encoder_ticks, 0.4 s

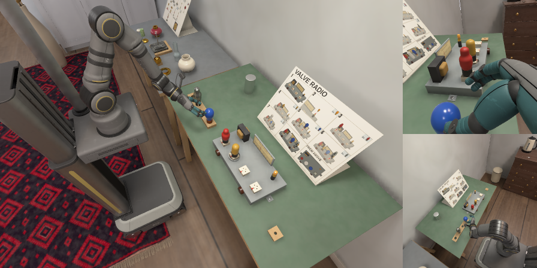R joints -20 23 -8 139 77 -51 45, 465 -78 133, 76 -13 -64, -17 -99 0, 58, tips 13 4 105, 20 75 106, 6 75 105. Torso joints 585. Base. Camera 220 -697 835, 21 55 -81, 91 -42 -5
1826,2313,1956,3633,2926,1465,2561,58,13,4,105,20,75,106,6,75,105,585,0,0,2048

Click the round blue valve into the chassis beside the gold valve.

1812,2349,1974,3614,2974,1444,2573,59,13,4,105,20,75,105,6,75,105,585,0,0,2048
